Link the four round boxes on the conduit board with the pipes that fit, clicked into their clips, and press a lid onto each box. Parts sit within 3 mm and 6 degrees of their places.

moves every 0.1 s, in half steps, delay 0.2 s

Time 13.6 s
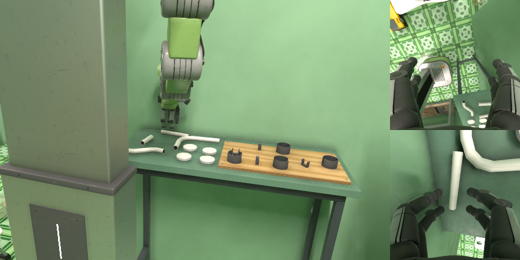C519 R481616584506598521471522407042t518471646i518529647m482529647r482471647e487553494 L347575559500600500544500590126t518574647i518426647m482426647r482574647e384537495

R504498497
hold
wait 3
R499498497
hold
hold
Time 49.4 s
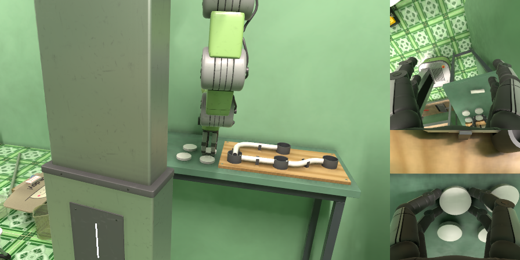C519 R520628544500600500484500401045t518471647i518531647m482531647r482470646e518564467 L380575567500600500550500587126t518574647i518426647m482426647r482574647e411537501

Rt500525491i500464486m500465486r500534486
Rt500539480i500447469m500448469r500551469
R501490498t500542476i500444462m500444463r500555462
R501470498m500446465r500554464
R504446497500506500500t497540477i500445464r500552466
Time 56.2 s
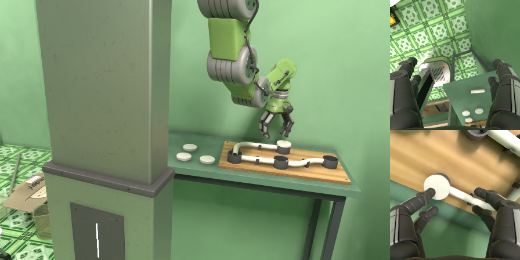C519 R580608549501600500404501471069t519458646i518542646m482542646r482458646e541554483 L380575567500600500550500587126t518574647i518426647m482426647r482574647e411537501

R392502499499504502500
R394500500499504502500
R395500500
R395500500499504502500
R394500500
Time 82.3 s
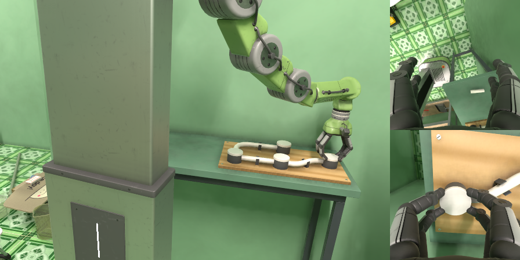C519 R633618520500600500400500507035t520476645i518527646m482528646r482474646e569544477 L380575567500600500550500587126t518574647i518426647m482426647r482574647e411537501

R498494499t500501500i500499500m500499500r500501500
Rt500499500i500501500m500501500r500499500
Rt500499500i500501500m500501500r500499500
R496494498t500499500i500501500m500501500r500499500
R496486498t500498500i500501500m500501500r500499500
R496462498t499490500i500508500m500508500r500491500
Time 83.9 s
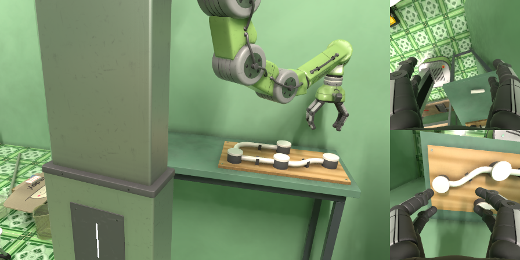C519 R618587519502600501400501507072t518456647i518543646m482543646r482457646e558545473 L380575567500600500550500587126t518574647i518426647m482426647r482574647e411537501

R501500498
hold
hold
hold
R497498496
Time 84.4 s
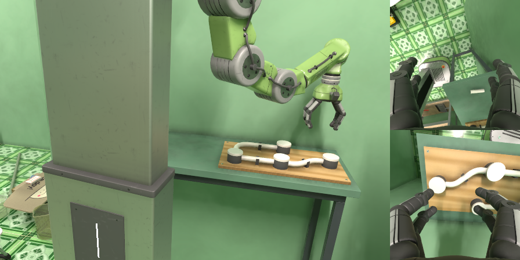C519 R618587519500600500400500507072t518456647i518543646m482543646r482457646e558545474 L380575567500600500550500587126t518574647i518426647m482426647r482574647e411537501

R497498496
R497498496
hold
hold
hold
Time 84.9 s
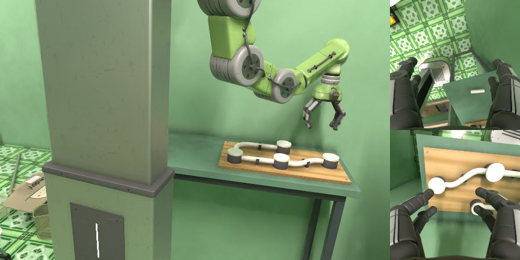C519 R617587519500600500400500507072t518456647i518543646m482543646r482457646e558545474 L380575567500600500550500587126t518574647i518426647m482426647r482574647e411537501

hold
hold
hold
hold
hold
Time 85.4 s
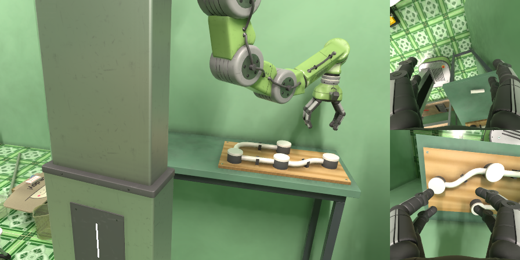C519 R617587519500600500400500507072t518456647i518543646m482543646r482457646e558545474 L380575567500600500550500587126t518574647i518426647m482426647r482574647e411537501

hold
hold
hold
hold
hold
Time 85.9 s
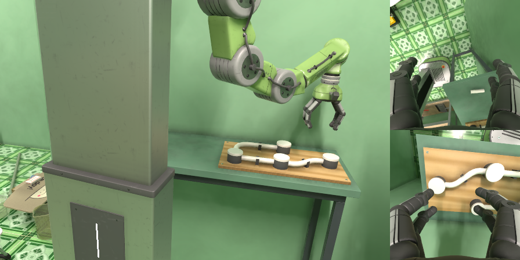C519 R617587519500600500400500507072t518456647i518543646m482543646r482457646e558545474 L380575567500600500550500587126t518574647i518426647m482426647r482574647e411537501

done
